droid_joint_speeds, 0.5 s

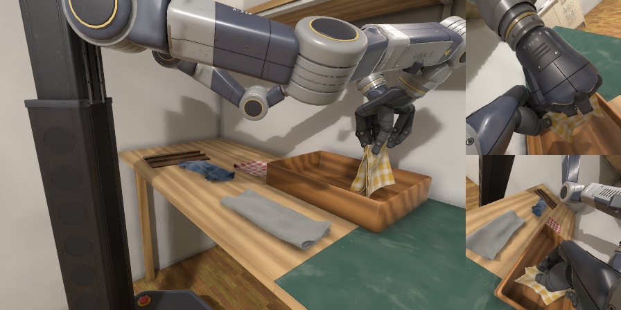R joints 7 79 -56 31 90 -106 -102, 574 -79 938, 2 -2 -100, -60 80 -3, 0, tips 15 35 125, 21 49 125, 4 49 126, -13 47 122, -27 49 110. L joints -6 63 -21 51 39 -76 -29, 652 -28 939, 2 -3 -100, -60 80 -4, 1, tips 16 -35 126, 21 -51 126, 4 -50 127, -13 -47 122, -27 -49 109. Torso joints 554. Base. Camera 241 -620 1070, 4 96 -27, 100 -3 1

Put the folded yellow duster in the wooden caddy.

[-0.05, 0.02, -0.03, -0.26, -0.07, 0.04, -0.23, 1.00, 0.000, 0.000, 0.000, 0.000, 0.000, 0.000, 0.000, 0.000, 0.000, 0.000, 0.000, 0.000, 0.000, 0.000, 0.000, -0.10, 0.04, 0.02, -0.27, 0.02, 0.23, -0.09, 1.00, 0.000, 0.000, 0.000, 0.000, 0.000, 0.000, 0.000, 0.000, 0.000, 0.000, 0.000, 0.000, 0.000, 0.000, 0.000, 0.000, 0.000, 0.000, 0.000]
